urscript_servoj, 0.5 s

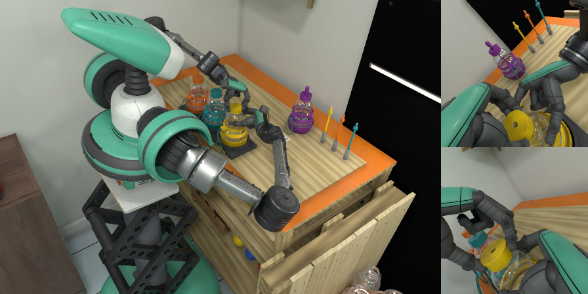R joints 56 56 -69 112 132 -31 7, 404 10 1009, -47 81 -34, 86 50 1, 59, tips 15 14 124, 23 88 127, 5 89 125, -10 43 56, -22 41 51. L joints 103 39 -89 129 63 -83 79, 406 16 1054, 0 0 -100, -97 22 0, 36, tips 15 -19 124, 25 -70 125, 6 -71 125, -9 -40 59, -21 -40 53. Torso joints 280. Base. Camera -295 -858 1848, 44 61 -66, 82 -57 2
servoj([0.9846, 0.9778, -1.2067, 1.9480, 2.3001, -0.5401, 0.1218]) # right
rq_move(98) # right
set_thumb([0.015, 0.014, 0.124]) # right
set_index([0.023, 0.088, 0.127]) # right
set_middle([0.005, 0.089, 0.125]) # right
set_ring([-0.010, 0.043, 0.056]) # right
set_little([-0.022, 0.041, 0.051]) # right
servoj([1.8061, 0.6791, -1.5468, 2.2456, 1.1013, -1.4533, 1.3742]) # left
rq_move(158) # left
set_thumb([0.015, -0.019, 0.124]) # left
set_index([0.025, -0.070, 0.125]) # left
set_middle([0.006, -0.071, 0.125]) # left
set_ring([-0.009, -0.040, 0.059]) # left
set_little([-0.021, -0.040, 0.053]) # left
set_torso([0.280])
set_base([0.000, 0.000, 0.0000])

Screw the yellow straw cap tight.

servoj([0.9794, 0.9734, -1.2064, 1.9409, 2.3032, -0.5432, 0.1154]) # right
rq_move(137) # right
set_thumb([0.017, 0.047, 0.116]) # right
set_index([0.023, 0.080, 0.128]) # right
set_middle([0.006, 0.064, 0.120]) # right
servoj([1.6848, 0.8381, -1.4665, 2.0847, 1.6201, -1.0253, 0.0533]) # left
rq_move(197) # left
set_thumb([0.019, -0.055, 0.112]) # left
set_index([0.022, -0.053, 0.120]) # left
set_middle([0.006, -0.055, 0.119]) # left
set_ring([-0.010, -0.042, 0.057]) # left
set_little([-0.021, -0.042, 0.051]) # left
set_torso([0.282])
set_base([0.000, 0.000, -0.0003])
